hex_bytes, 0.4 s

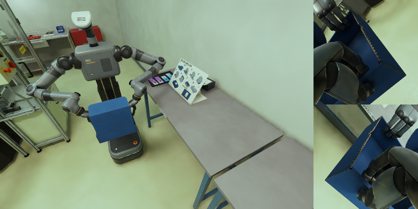R -474 748 697, 7 97 -21, 93 1 36, 4, tips 17 37 122, 24 57 123, 6 58 123, -14 58 121. L -229 751 787, 8 98 -20, 93 0 36, 4, tips 18 -39 122, 25 -59 124, 6 -60 124, -14 -60 122. Base. Camera 1737, -3 64 77, 100 5 0

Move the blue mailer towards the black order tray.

800800800800800800FFF8008008008008008008008008008008008008068087FE800800800FFF80080080080080080080080080080080C7FD8018008E3
